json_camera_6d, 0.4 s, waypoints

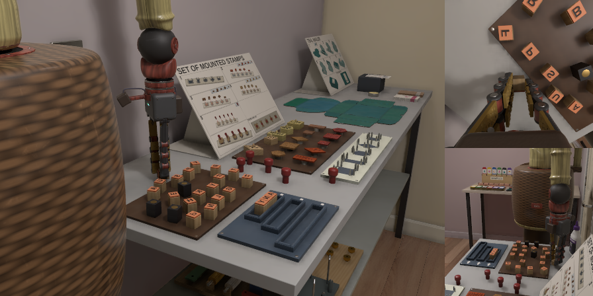R -140 43 1007, -1 95 32, 37 30 -88, 19. Camera 395, 1 -95 -32
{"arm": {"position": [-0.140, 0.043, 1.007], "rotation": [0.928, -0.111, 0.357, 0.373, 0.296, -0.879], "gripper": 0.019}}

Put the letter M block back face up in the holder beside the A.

{"arm": {"position": [-0.144, 0.042, 1.010], "rotation": [0.618, -0.244, 0.747, 0.786, 0.199, -0.585], "gripper": 0.011}}
